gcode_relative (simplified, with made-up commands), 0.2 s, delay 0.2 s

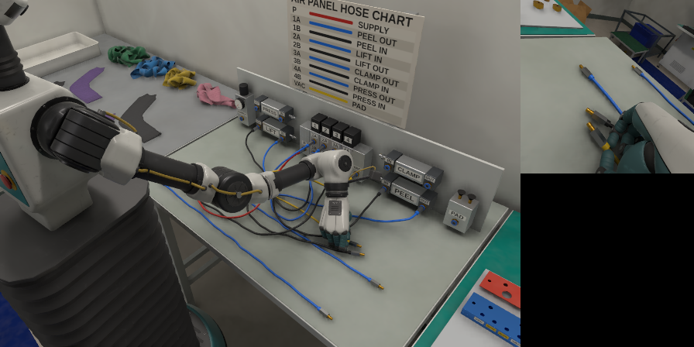R 419 -536 -8, 6 -20 -98, -95 -32 1, 0, tips 19 39 103, 19 58 105, 6 44 71, -10 40 64, -21 39 57. Base. Camera -274 -843 854, 59 50 -63, 60 -80 -7

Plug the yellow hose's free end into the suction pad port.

G91 G1 X-0.5 Y-0.1 Z4.4
M100 (thumb) -0.1 2.0 -1.6
M100 (index) 0.1 -2.4 -0.1
M100 (middle) 0.1 0.1 -2.7
M100 (ring) 0.0 0.0 -1.3
M100 (little) -0.1 0.5 -1.7
